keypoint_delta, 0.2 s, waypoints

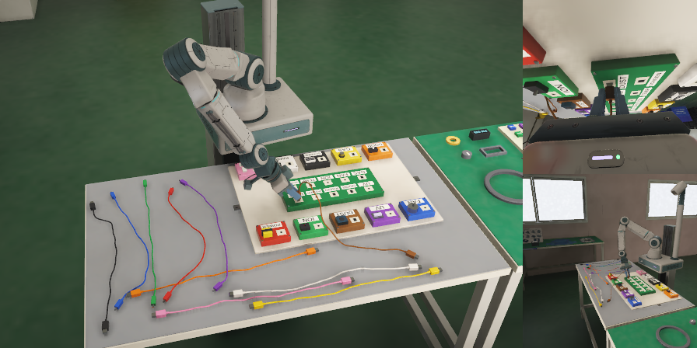R 108 1181 1399, 60 79 15, -23 -1 97, 15. Base. Camera 1241, 0 62 79, 100 0 0

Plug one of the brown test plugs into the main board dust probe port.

R501502500496500516503500486 B500500500
